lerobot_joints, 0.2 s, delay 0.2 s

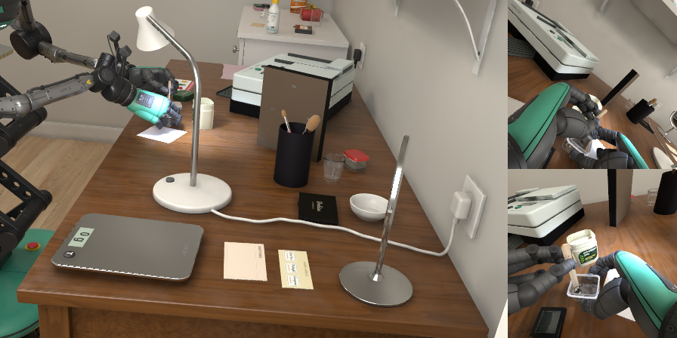R joints 28 25 -52 106 -1 -47 96, 509 47 19, 21 68 -70, 96 -28 2, 32, tips 15 21 124, 24 67 125, 7 68 125, -10 43 56, -22 42 51. L joints -1 29 -26 116 -38 -18 138, 507 70 92, 55 -81 -21, -84 -54 -9, 0, tips 15 -42 124, 24 -54 125, 7 -53 125, -11 -43 56, -22 -42 51. Torso joints 220. Base. Camera 737 -1382 529, 1 91 -41, 100 3 9
{"right_j1.pos": 27.5, "right_j2.pos": 25.1, "right_j3.pos": -52.2, "right_j4.pos": 105.5, "right_j5.pos": -1.1, "right_j6.pos": -47.3, "right_j7.pos": 96.3, "right_grip.pos": 33, "right_thumb_x.pos": 15.2, "right_thumb_y.pos": 20.9, "right_thumb_z.pos": 124.4, "right_index_x.pos": 23.9, "right_index_y.pos": 67.4, "right_index_z.pos": 125.1, "right_middle_x.pos": 6.8, "right_middle_y.pos": 68.3, "right_middle_z.pos": 124.7, "right_ring_x.pos": -10.0, "right_ring_y.pos": 42.9, "right_ring_z.pos": 55.5, "right_little_x.pos": -21.9, "right_little_y.pos": 41.8, "right_little_z.pos": 50.9, "left_j1.pos": -1.2, "left_j2.pos": 29.0, "left_j3.pos": -26.5, "left_j4.pos": 115.9, "left_j5.pos": -38.1, "left_j6.pos": -18.1, "left_j7.pos": 137.6, "left_grip.pos": 0, "left_thumb_x.pos": 14.9, "left_thumb_y.pos": -41.7, "left_thumb_z.pos": 124.0, "left_index_x.pos": 23.9, "left_index_y.pos": -54.2, "left_index_z.pos": 125.2, "left_middle_x.pos": 6.7, "left_middle_y.pos": -53.1, "left_middle_z.pos": 124.6, "left_ring_x.pos": -10.6, "left_ring_y.pos": -42.9, "left_ring_z.pos": 56.2, "left_little_x.pos": -22.0, "left_little_y.pos": -41.7, "left_little_z.pos": 50.6, "t1.pos": 219.6, "forward.pos": 0.0, "left.pos": 0.0, "turn_left.pos": 0.0}

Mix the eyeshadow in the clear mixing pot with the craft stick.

{"right_j1.pos": 27.5, "right_j2.pos": 25.1, "right_j3.pos": -52.2, "right_j4.pos": 105.5, "right_j5.pos": -1.1, "right_j6.pos": -47.3, "right_j7.pos": 96.3, "right_grip.pos": 18, "right_thumb_x.pos": 16.2, "right_thumb_y.pos": 42.0, "right_thumb_z.pos": 119.3, "right_index_x.pos": 22.7, "right_index_y.pos": 57.8, "right_index_z.pos": 122.5, "right_middle_x.pos": 6.2, "right_middle_y.pos": 58.7, "right_middle_z.pos": 121.4, "right_ring_x.pos": -10.2, "right_ring_y.pos": 42.3, "right_ring_z.pos": 56.1, "right_little_x.pos": -21.5, "right_little_y.pos": 41.8, "right_little_z.pos": 50.9, "left_j1.pos": -4.8, "left_j2.pos": 19.3, "left_j3.pos": -20.3, "left_j4.pos": 111.8, "left_j5.pos": -47.0, "left_j6.pos": -7.4, "left_j7.pos": 138.1, "left_grip.pos": 0, "left_thumb_x.pos": 16.9, "left_thumb_y.pos": -57.7, "left_thumb_z.pos": 118.0, "left_index_x.pos": 22.7, "left_index_y.pos": -47.0, "left_index_z.pos": 122.0, "left_middle_x.pos": 5.6, "left_middle_y.pos": -44.1, "left_middle_z.pos": 119.7, "left_ring_x.pos": -10.8, "left_ring_y.pos": -43.2, "left_ring_z.pos": 56.1, "left_little_x.pos": -21.7, "left_little_y.pos": -41.7, "left_little_z.pos": 50.6, "t1.pos": 219.7, "forward.pos": 0.0, "left.pos": 0.0, "turn_left.pos": 0.0}
